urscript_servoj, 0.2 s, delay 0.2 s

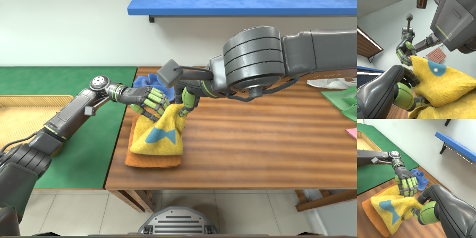R joints 108 35 -85 133 -105 74 -93, 356 -7 194, -6 19 -98, 94 34 0, 1, tips 15 42 122, 16 59 125, 4 58 125, -12 53 122, -27 54 109. L joints 47 36 -46 84 141 -81 -80, 408 59 108, -29 -72 -63, 23 59 -78, 32, tips 15 -23 125, 21 -70 125, 4 -70 125, -12 -71 121, -27 -73 109. Torso joints 307. Base. Head 0 52. Camera 98 0 490, 62 0 -78, 0 -100 0
servoj([1.8847, 0.6151, -1.4891, 2.3148, -1.8259, 1.3001, -1.6267]) # right
rq_move(252) # right
set_thumb([0.015, 0.042, 0.122]) # right
set_index([0.016, 0.059, 0.125]) # right
set_middle([0.004, 0.058, 0.125]) # right
set_ring([-0.012, 0.053, 0.122]) # right
set_little([-0.027, 0.054, 0.109]) # right
servoj([0.8233, 0.6221, -0.8005, 1.4580, 2.4564, -1.4129, -1.3953]) # left
rq_move(169) # left
set_thumb([0.015, -0.023, 0.125]) # left
set_index([0.021, -0.070, 0.125]) # left
set_middle([0.004, -0.070, 0.125]) # left
set_ring([-0.012, -0.071, 0.121]) # left
set_little([-0.027, -0.073, 0.109]) # left
set_torso([0.307])
set_base([0.000, 0.000, 0.0000])
set_head([-0.0009, 0.8992])

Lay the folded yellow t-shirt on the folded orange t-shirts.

rq_move(255) # right
set_thumb([0.020, 0.075, 0.103]) # right
set_index([0.020, 0.037, 0.115]) # right
set_middle([0.004, 0.046, 0.120]) # right
servoj([0.8425, 0.6164, -0.8158, 1.4861, 2.4243, -1.3931, -1.3664]) # left
set_middle([0.004, -0.071, 0.125]) # left
set_base([0.000, 0.000, 0.0001])
set_head([0.0014, 0.8987])
